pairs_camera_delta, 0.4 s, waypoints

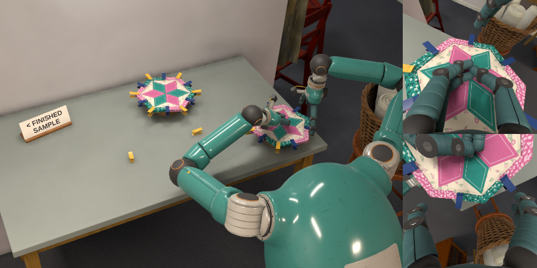R 389 -62 2012, -5 73 68, -2 -68 73, 126, tips 0 -86 139, 12 85 140, -12 84 140. L 295 -54 2023, 54 3 84, 78 35 -52, 0, tips 0 8 144, 12 -2 146, -12 1 141. Base. Camera 2182, 5 -74 -67

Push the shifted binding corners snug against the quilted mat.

R: position x=+0 y=+18 z=-13 rotation rx=-1.0 ry=+9.3 rz=+8.1 thumb thumb_x=+0 thumb_y=+1 thumb_z=+0 index index_x=+0 index_y=-1 index_z=+0 middle middle_x=+0 middle_y=+0 middle_z=+0 | L: position x=-1 y=+10 z=+9 rotation rx=-1.0 ry=-0.6 rz=+0.4 thumb thumb_x=+0 thumb_y=-1 thumb_z=+0 index index_x=+0 index_y=+0 index_z=+0 middle middle_x=+0 middle_y=-8 middle_z=+5 | base forward=+0 left=+0 turn_left=+0.0
